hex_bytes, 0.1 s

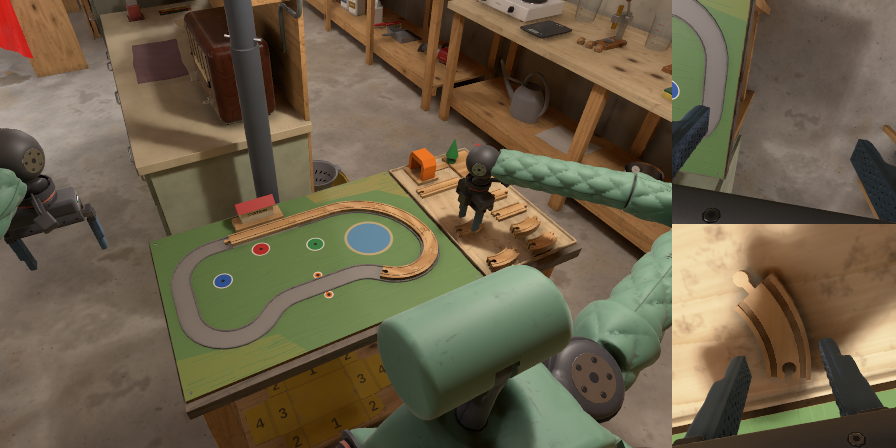R 372 917 994, 0 100 0, 39 0 -92, 54. L -504 602 582, 0 100 0, -91 0 -42, 110. Base. Camera 965, -1 68 73, 100 2 0

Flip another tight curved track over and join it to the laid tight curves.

7FF80182980080080081F8047EA80280E805800000800800800
